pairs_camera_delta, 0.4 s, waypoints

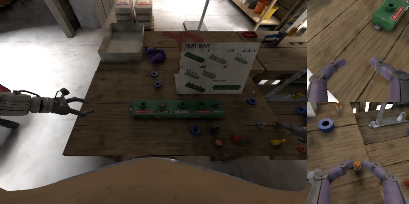R 677 116 598, 19 -17 97, 96 23 -15, 19, tips 0 -19 146, 0 17 147. L -325 23 566, 49 7 87, 64 64 -42, 48, tips 0 33 146, 0 -32 147. Base. Head 0 57. Camera 603, 0 -54 -84

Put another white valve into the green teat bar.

R: position x=+0 y=+2 z=+6 rotation rx=-0.1 ry=-0.5 rz=-0.6 grip=-19 thumb thumb_x=+0 thumb_y=+8 thumb_z=+0 index index_x=+0 index_y=-9 index_z=+0 | L: rotation rx=+0.3 ry=+0.4 rz=+0.4 grip=+1 thumb thumb_x=+0 thumb_y=+0 thumb_z=+0 index index_x=+0 index_y=+0 index_z=+0 | base forward=+0 left=+0 turn_left=+0.0 | head pan=-0.1 tilt=-0.1
